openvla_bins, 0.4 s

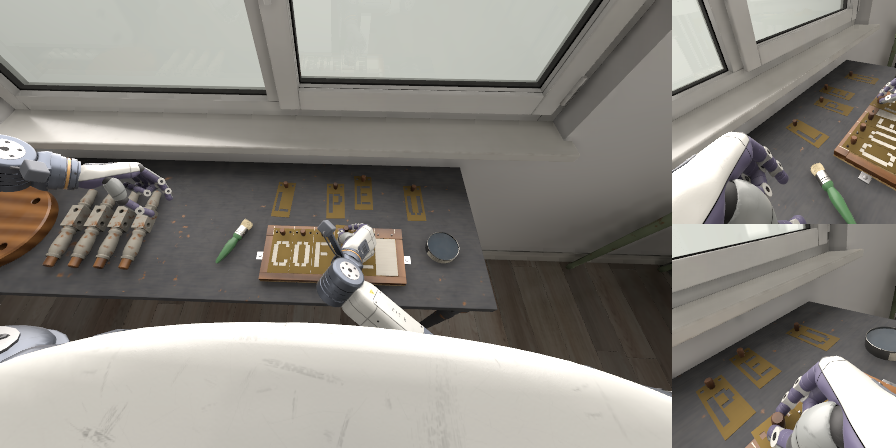R 28 16 697, -34 -20 92, 88 -41 24, 2, tips 15 36 124, 16 61 125, 7 45 63, -10 43 55, -22 42 51. L -401 -46 591, 40 65 64, -53 74 -42, 21, tips 15 -21 124, 15 -72 125, 6 -43 74, -10 -41 66, -21 -40 59. Base. Head 4 60. Camera 1440, 0 -50 -87

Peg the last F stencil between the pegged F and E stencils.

128 129 129 128 128 128 0 128 128 128 128 128 128 128 128 128 128 128 128 128 128 128 128 128 128 128 128 128 56 128 128 128 128 128 128 128 128 128 128 128 128 128 128 128 128 128 128 128 128
